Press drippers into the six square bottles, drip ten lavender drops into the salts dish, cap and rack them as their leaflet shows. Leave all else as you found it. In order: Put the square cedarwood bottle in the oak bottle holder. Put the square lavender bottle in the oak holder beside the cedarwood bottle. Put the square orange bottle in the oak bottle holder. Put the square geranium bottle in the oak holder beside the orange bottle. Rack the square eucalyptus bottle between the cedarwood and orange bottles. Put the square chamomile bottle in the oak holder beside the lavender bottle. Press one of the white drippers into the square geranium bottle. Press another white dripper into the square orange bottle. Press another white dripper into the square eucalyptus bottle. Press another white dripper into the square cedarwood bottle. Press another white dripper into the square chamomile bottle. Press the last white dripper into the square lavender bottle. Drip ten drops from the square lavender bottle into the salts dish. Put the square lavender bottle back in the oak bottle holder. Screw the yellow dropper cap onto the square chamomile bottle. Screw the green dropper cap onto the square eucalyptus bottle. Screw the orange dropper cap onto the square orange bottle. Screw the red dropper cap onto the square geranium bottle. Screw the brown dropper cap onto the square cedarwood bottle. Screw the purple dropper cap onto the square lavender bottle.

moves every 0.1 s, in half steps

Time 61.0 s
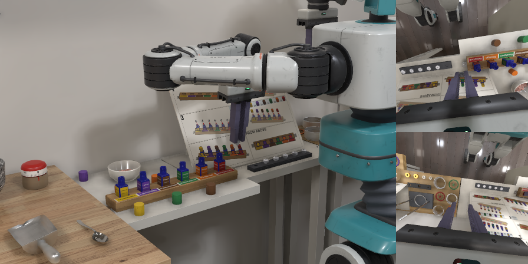C517 R592576675500600500416500446038e665527670 L524617612493599512417501444015e480554548

L435502464
L457500478
L480500489
hold
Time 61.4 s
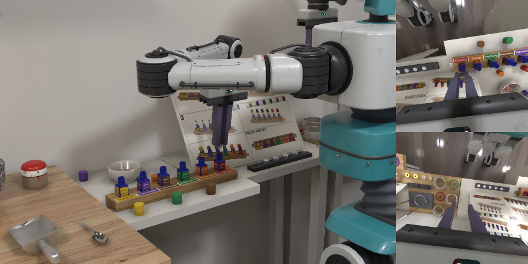C517 R592577675500600500416500446038e665527670 L514617607493599511417500444015e478554536

hold
hold
hold
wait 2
Re499510499 L499512501e500514497
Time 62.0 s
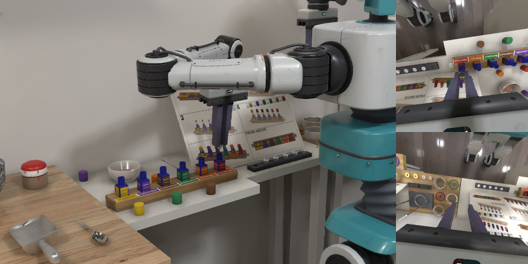C517 R592576675500600500416500446038e665527670 L514617607492599511417500444015e478554536

L499524501
L499526501
L501522501
L501514499
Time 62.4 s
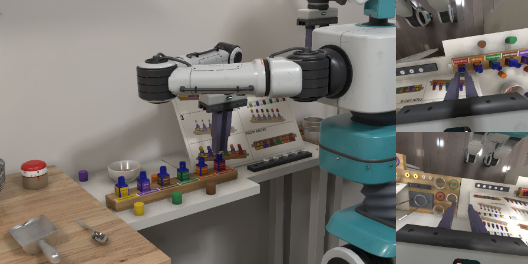C517 R592576675500600500416500446038e664529670 L514622607492599511417500444015e479558536

hold
hold
L500504500500500500500
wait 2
L500510500
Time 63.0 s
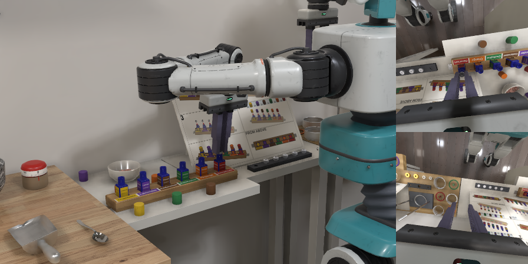C517 R592576675500600500416500446038e664529670 L514622607492599512417500444015e478558536

L500518500
L499522499
L500526497
hold
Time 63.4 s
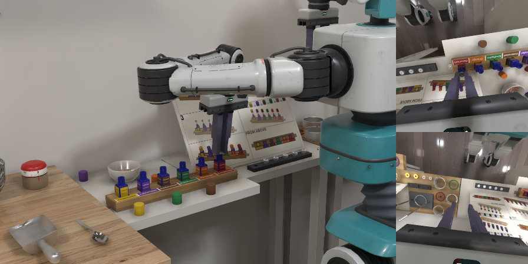C517 R593576675500600500416500446038e664529670 L514623607492599512417500444015e479558536

L499524499
L499512499
L499500499
L500498500
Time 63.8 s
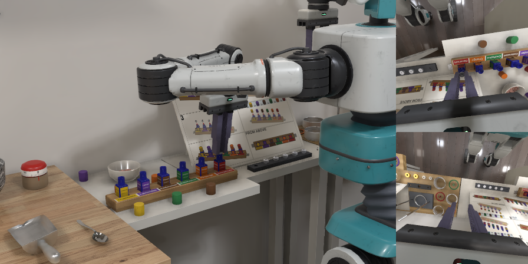C517 R592577675500600500416500446038e665529670 L514623607492599512417500444015e478558536

hold
L501498499
hold
hold
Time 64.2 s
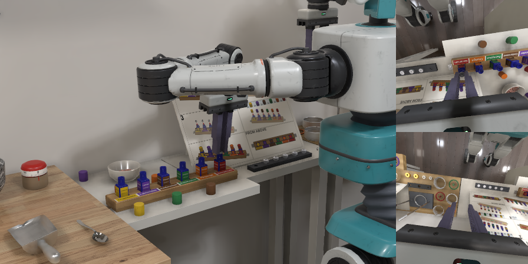C517 R592576675500600500416500446038e664529670 L514622607492599512417500444015e479558536

hold
L500500500500500500511
hold
hold
hold
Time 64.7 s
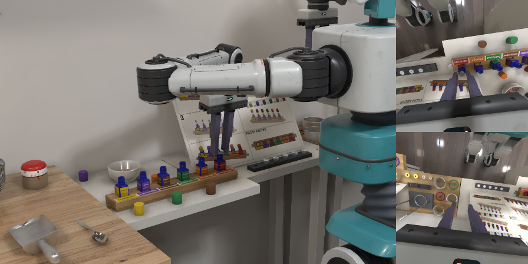C517 R592576675500600500416500446038e664529670 L514622607492599512417500444026e479558536

L506486503
L516462510
L538466524
L566498539
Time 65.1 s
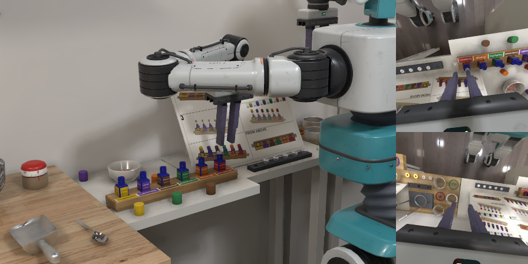C517 R592576675500600500416500446038e664529670 L518617609492599512417500444026e479556541

L583528547e518508596
L585540550e527514599
L585542550e535520596
L584542549e542524591
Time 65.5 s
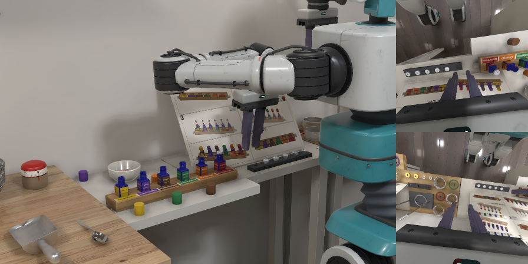C517 R592576675500600500416500446038e664528670 L539625621492599511417499444026e485559563

L573538540e538518573
L553528529e532518551
L530512518e520512528
Le504502507
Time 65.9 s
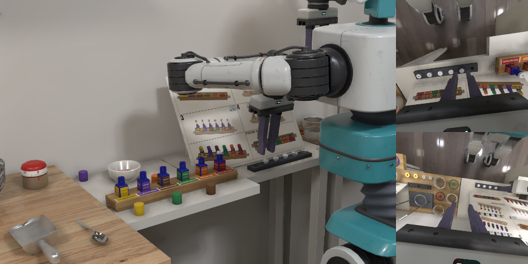C517 R592576675500600500416500446038e664528670 L549631627492599511417499444026e492562576

L501502501
hold
L500500500
hold
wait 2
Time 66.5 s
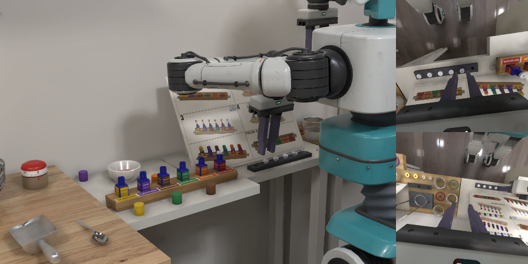C517 R592576675500600500416500446038e664529670 L548631627492599511417500444026e492562576

L500514500
L500526497
L500528497500502500500
L499524499
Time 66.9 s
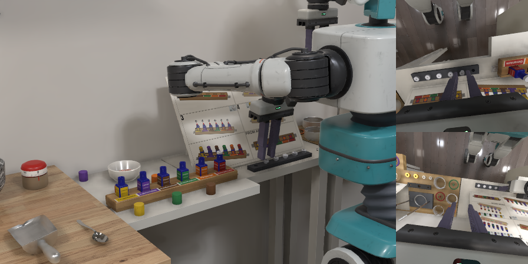C517 R592576675500600500416500446038e664529670 L548635627492599512417500444026e492565576

hold
L500504500
hold
hold
L500498500500500500474
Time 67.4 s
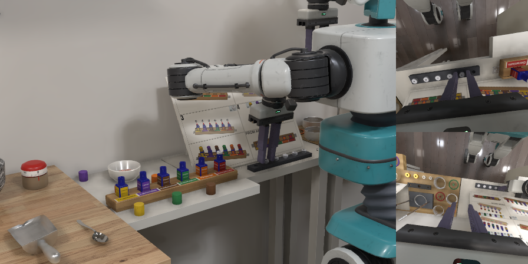C517 R592576675500600500416500446038e664529670 L548637627492599512417500445026e492566576

hold
L500500500
hold
hold
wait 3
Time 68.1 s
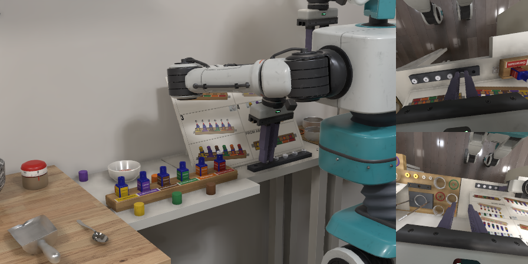C517 R592576675500600500416500446038e664529670 L548637627492599512417500445015e492566576

L500474500
L497448500
L487424493
L473412482
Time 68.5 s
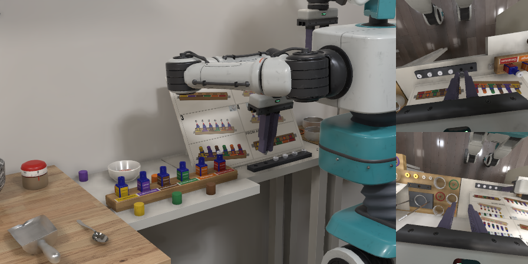C517 R592577675500600500416500446038e664529670 L547626626492599512417500445015e491561575

L450426468
Re500498500 L427450457e459470421
L413474449
L407492446
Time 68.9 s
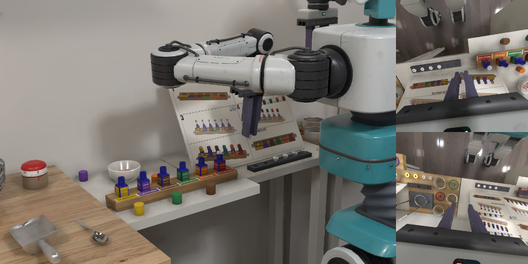C517 R592576675500600500416500446038e664529670 L533614617493599512417501445015e483554558

L406500445
L406502445
L409504445
L413506449
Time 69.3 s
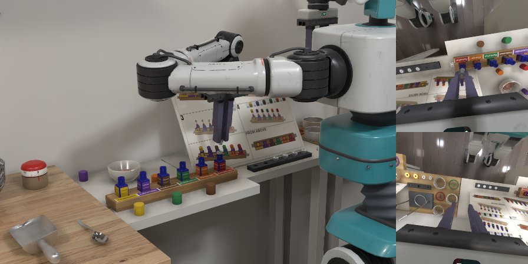C517 R592576675500600500416500446038e665529670 L515614607493599512417501445015e478556533

L432512458
L453518471
L476512488
L491504497
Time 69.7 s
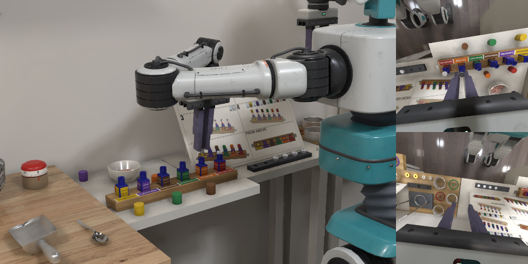C517 R592576675500600500416500446038e665529670 L501617598493599512417500445015e479557521

hold
hold
hold
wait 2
L503512500
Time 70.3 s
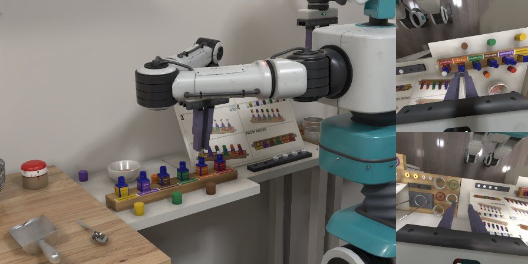C517 R592576675500600500416500446038e664529670 L501617598492599512417500445015e479557521

L503524500
L501526499
L500522500
L500514500
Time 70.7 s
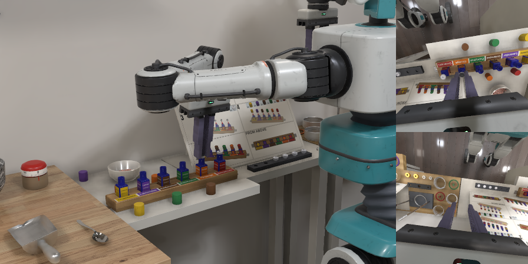C517 R592576675500600500416500446038e664529670 L501622598492599512417500445015e479559521

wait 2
L500510500
L500518500
L500522500
L500524500e500502500
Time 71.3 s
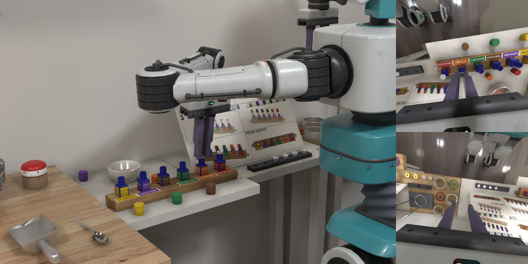C517 R592576675500600500416500446038e664529670 L501623599492599512417500445015e479559521

L501526499e500500500
L500524497
L500512497
L500500497
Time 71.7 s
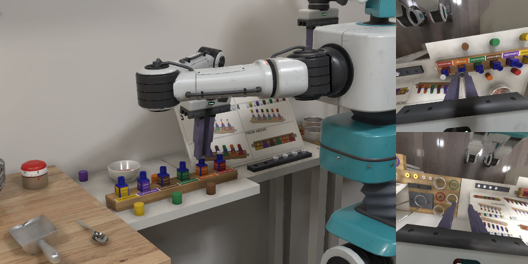C517 R592577675500600500416500446038e665528670 L501623599492599513417500445015e479558520

L501498499
hold
L500498500500498500500
hold
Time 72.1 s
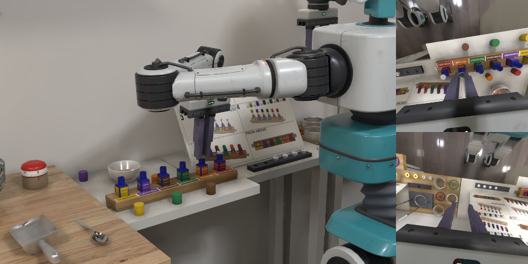C517 R592576675500600500416500446038e665528670 L501623598492599512417500444015e479558521

hold
L500500500500500500511
hold
hold
hold
